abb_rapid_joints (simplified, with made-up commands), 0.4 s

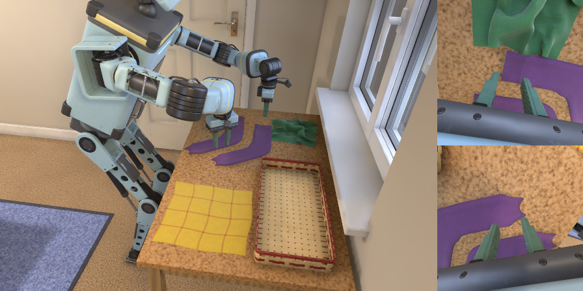R joints 119 36 -114 120 -99 70 -39, 406 -143 837, 0 0 -100, -84 -55 0, 36. L joints 86 22 -61 81 59 -100 48, 566 142 836, 1 0 -100, -2 -100 0, 37. Torso joints 416. Base. Camera 538 -1200 1561, -11 82 -57, 99 15 2
T_ROB_R: MoveAbsJ [119.4,36.3,-113.7,119.5,-98.5,69.6,-39.1], v10, fine, tool0;
T_ROB_R: g_MoveTo 36.4;
T_ROB_L: MoveAbsJ [85.8,22.4,-60.9,81.5,59.3,-100.2,47.7], v10, fine, tool0;
T_ROB_L: g_MoveTo 37.3;
Set_torso [415.6];
Set_base [0.0,0.0,0.0];

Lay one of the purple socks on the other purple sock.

T_ROB_R: MoveAbsJ [113.6,35.4,-116.2,116.6,-105.7,65.8,-38.3], v150, fine, tool0;
T_ROB_L: MoveAbsJ [81.7,22.0,-61.8,78.1,56.8,-94.7,45.7], v150, fine, tool0;
Set_base [0.0,-0.2,0.0];
